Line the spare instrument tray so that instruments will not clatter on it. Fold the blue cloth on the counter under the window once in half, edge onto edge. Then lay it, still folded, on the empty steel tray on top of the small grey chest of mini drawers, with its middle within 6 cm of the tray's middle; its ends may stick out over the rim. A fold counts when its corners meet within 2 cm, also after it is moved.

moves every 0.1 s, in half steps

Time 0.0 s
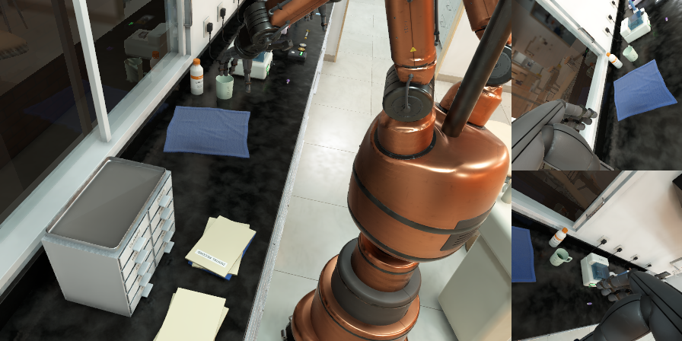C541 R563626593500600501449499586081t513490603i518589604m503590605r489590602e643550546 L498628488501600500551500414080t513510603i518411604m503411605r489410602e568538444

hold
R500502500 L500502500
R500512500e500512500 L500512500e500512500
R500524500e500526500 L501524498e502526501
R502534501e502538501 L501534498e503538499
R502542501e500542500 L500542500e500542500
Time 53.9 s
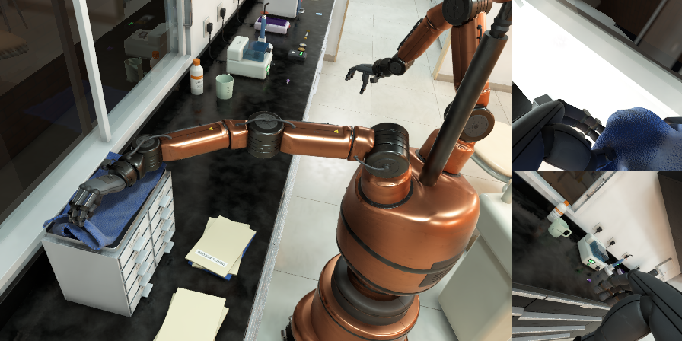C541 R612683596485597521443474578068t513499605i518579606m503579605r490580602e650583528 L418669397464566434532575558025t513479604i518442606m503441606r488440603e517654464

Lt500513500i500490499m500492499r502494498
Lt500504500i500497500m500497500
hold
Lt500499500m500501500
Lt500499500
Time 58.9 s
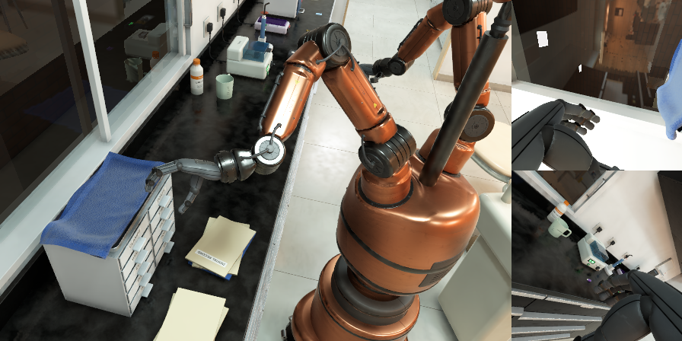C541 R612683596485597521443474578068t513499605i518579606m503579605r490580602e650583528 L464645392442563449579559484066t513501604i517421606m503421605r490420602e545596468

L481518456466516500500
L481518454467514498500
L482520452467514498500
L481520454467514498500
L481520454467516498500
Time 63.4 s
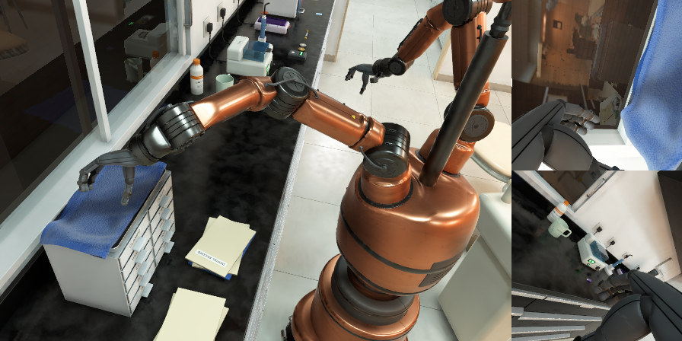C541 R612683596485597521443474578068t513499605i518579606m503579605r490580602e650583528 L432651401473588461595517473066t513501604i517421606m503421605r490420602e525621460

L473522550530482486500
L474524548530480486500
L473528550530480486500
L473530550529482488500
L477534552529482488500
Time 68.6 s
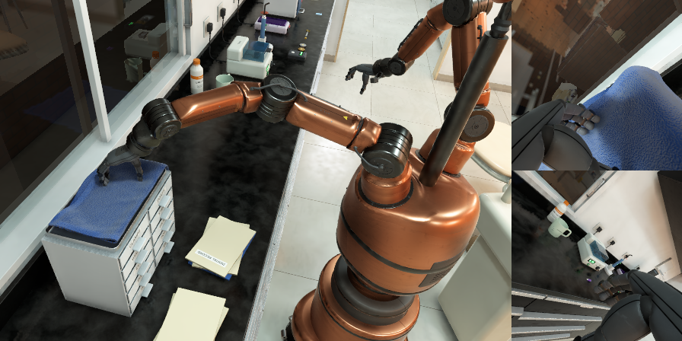C541 R612683596485597521443474578068t513499605i518579606m503579605r490580602e651583528 L429678442499600499600501507067t512501604i518421605m503421606r490420602e522634475

L505504523
L505504518
L504504514m501500499
Lt501500500
Lm501500500
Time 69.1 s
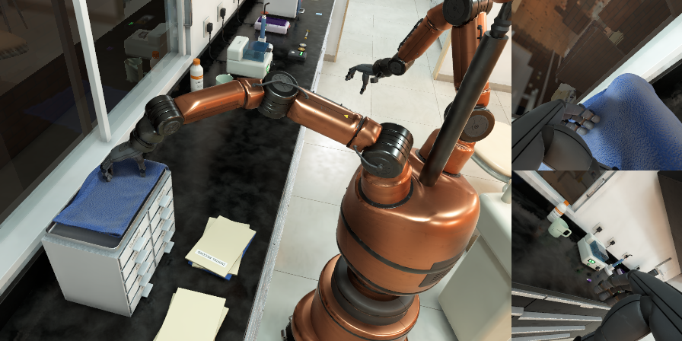C541 R612683596485597521443474578068t513499605i518579606m503579605r490580602e651583528 L430678445499600499600501507067t512501604i518421605m504421605r490420602e524633479

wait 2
L499502497
L496502492
L496502486i499500500
L495502482
L496504480t500499501
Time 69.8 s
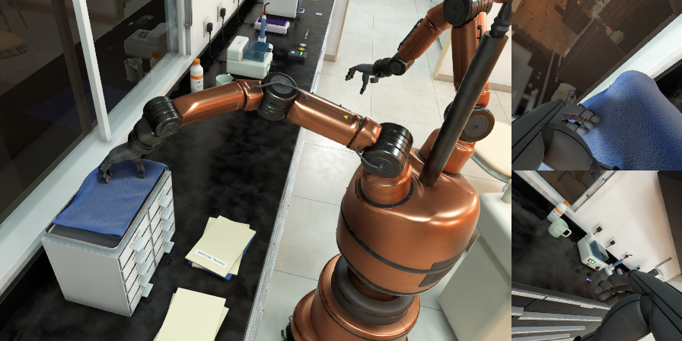C541 R612683596485597521443474578068t513499605i518579606m503579605r490580602e651583528 L429678443499600499600501507068t514501604i517421605m504421605r490420602e523633477

L497502482
L499502485m499500500
L498504487t499499500
Lt499497500i500502500m500502500r500506500
Lt499491501i500506501m500503500
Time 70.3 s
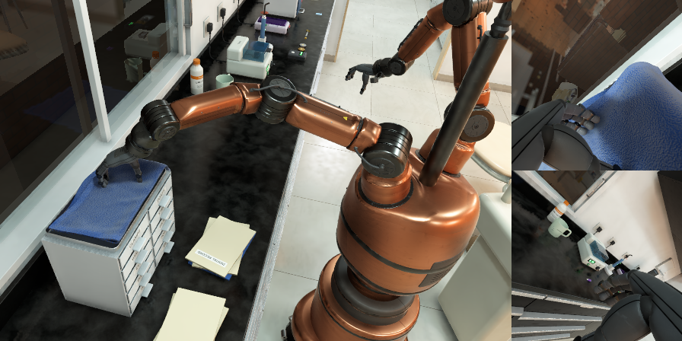C541 R612683596485597521443474578068t513499605i518579606m503579605r490580602e651583528 L428678440499600499600501507067t514501605i517421605m503421605r490421602e522634474

Lt499484501i500510501m500506500
Lt500488500i500507500m500504500r500503500
Lt500494500i500503500
L498504499t500500499m500501500r500504500
Li500501499m500503500r500505500
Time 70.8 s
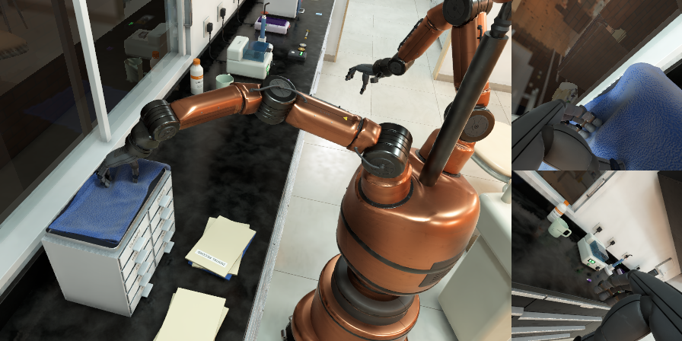C541 R612683596485597521443474578068t513499605i518579606m503579605r490580602e651583528 L428678440499600499600501507050t513491605i517428606m503426605r490428602e522634474

Lt500502499m500502500
Lm500503500r500504500
Lt499500500i500502500m500503500r500504500
Lm500503500r500504500
hold
L501500498m500502500r500502500
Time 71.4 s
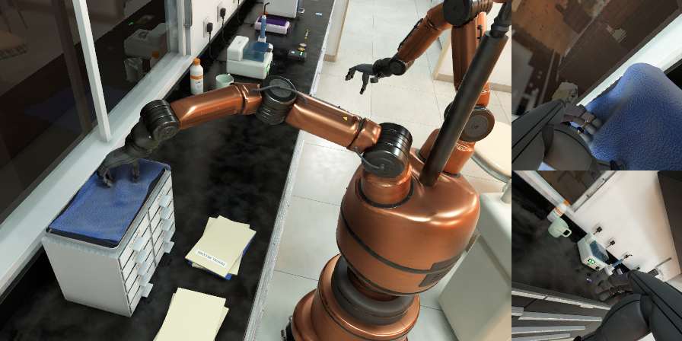C541 R612683596485597521443474578068t513499605i518579606m503579605r490580602e651583528 L428678440499600499600501507048t513491605i517430605m503430605r490435602e522634474

L501498498
L501496498
L500492500
L500488500r500501500
L501482498
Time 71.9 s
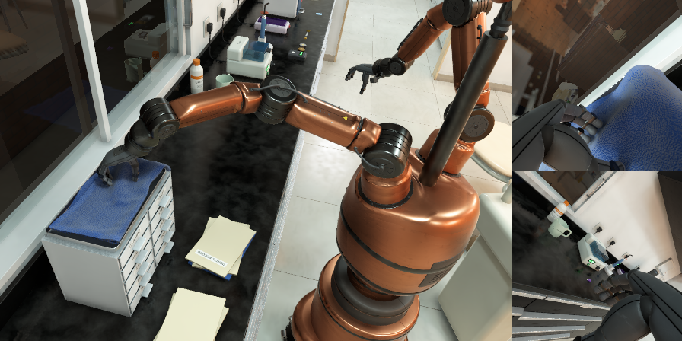C541 R612683596485597521443474578068t513499605i518579606m503579605r490580602e651583528 L428677440499600499600501507047t512491605i517431605m504431605r490436602e522633473

L501476498
L503464499t500509499i501490500m500489500r500485500
L502452501
L500460500t500508500r500487500
L501480498i500497500m500497500
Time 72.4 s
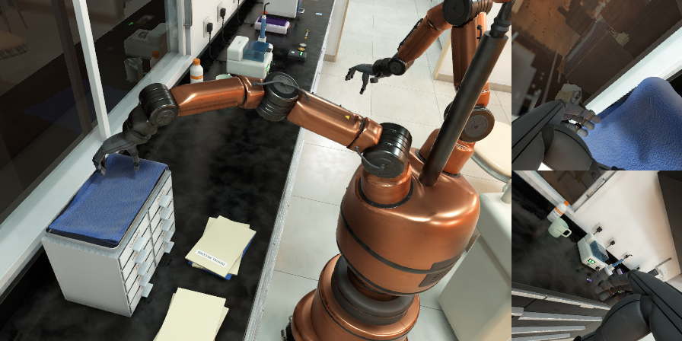C541 R612683596485597521443474578068t513499605i518579606m503579605r490580602e651583528 L428667440499600499600501507065t512499604i518422605m503421605r490422602e523630471

hold
Lr500499500
hold
L507492490495504503500
L517482472485512508500
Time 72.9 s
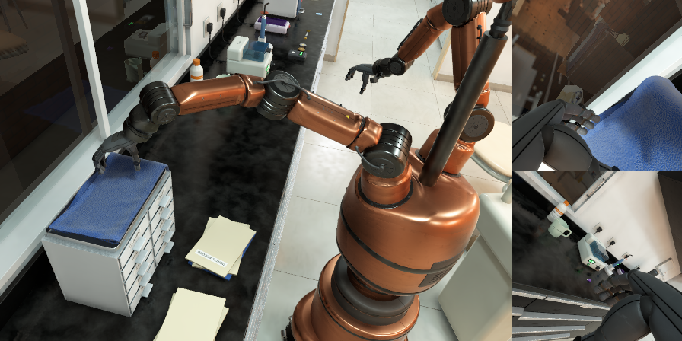C541 R611683596485597521443474578068t513499605i518579606m503579605r490580602e651583528 L429666438498600496600503505068t512501605i518420605m503421605r490420602e523629471

L524476459477518512500
L527474456475520513500
L525476454473520512500e513480519
L522478450473520512500
R500500500 L520480450473520512500
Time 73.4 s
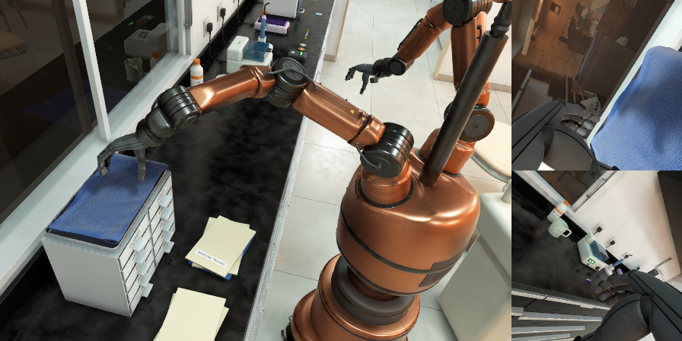C541 R612683596485597521443474578068t513499605i518579606m503579605r490580602e650583528 L435659425483595474598513484068t512501605i518420605m503421605r490420602e527622476

L521480448472520514500
L521482446472520514500
L520488445473520512500
L517494440473520512500
L518498438473520512500
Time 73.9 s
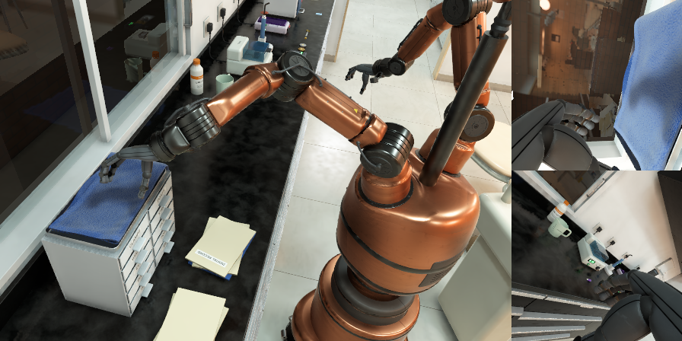C541 R612683596485597521443474578068t513499605i518579606m503579605r490580602e650583528 L440655409466583456591518462068t512501605i518420605m503421605r490420602e529617473

L516498438473520512500e493502475
L512500437472520514500e487512469
L509502433472520514500e485516462
L505502430473520512500e484518453
L502502429473520512500e484522446
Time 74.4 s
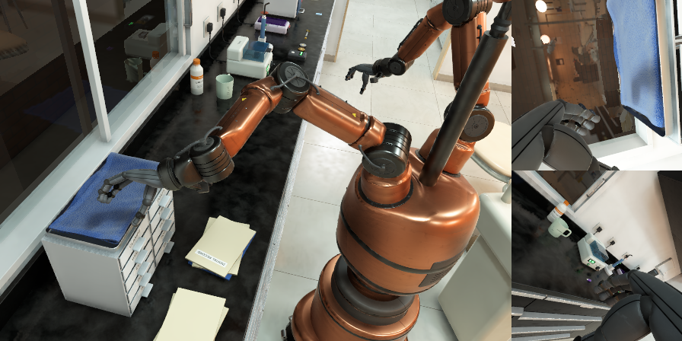C541 R612683596485597521443474578068t513499605i518579606m503579605r490580602e650583528 L442655391448566446580516442067t512501605i518420605m503421605r490420602e526619464

L500502429473520512500e483530442
L496502427473520512500
L493502424472520514500
L489502423472520514500
L487502422473520512500
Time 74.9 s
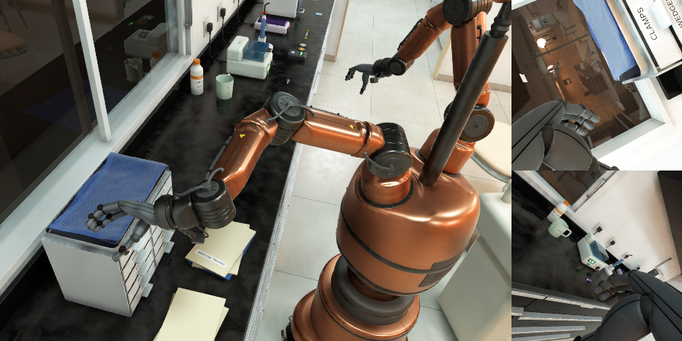C541 R612683596485597521443474578068t513499605i518579606m503579605r490580602e650583528 L439656370430545444565508425067t512501605i518420605m503421605r490420602e523629445

L485502424474520510500
L482504425475518511500
L488504446482512509500
L495500475492506504500
L499498497497502501500
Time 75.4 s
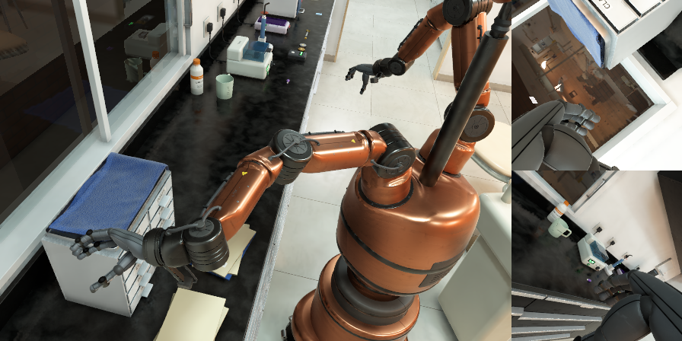C541 R612683596485597521443474578068t513499605i518579606m503579605r490580602e650583528 L436656356421531447556500417067t512501605i518420605m503421605r490420602e527639423

hold
hold
hold
L500498500
hold
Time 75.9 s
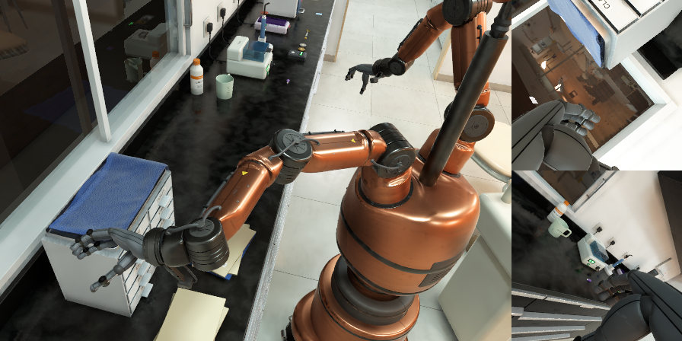C541 R612683596485597521443474578068t513499605i518579606m503579605r490580602e650583528 L436656356421531447556500417067t512501605i518420605m503421605r490420602e527639423

hold
hold
hold
hold
hold
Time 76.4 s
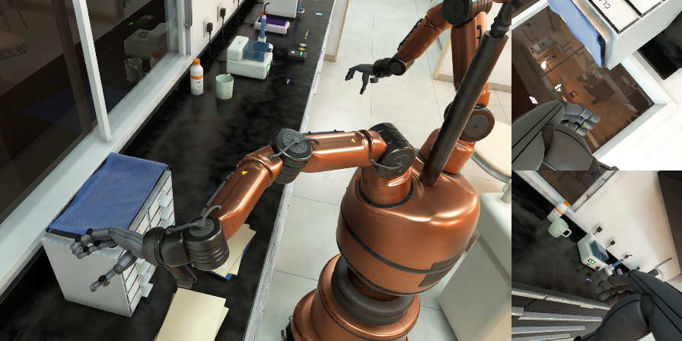C541 R612683596485597521443474578068t513499605i518579606m503579605r490580602e650583528 L436656357421531447556500417067t512501605i518420605m503421605r490420602e527639423

hold
hold
hold
hold
hold
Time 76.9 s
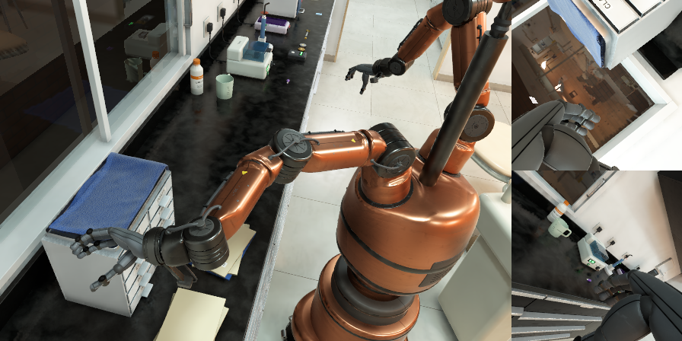C541 R612683596485597521443474578068t513499605i518579606m503579605r490580602e650583528 L436656357421531447556500417067t512501605i518420605m503421605r490420602e526639423

done
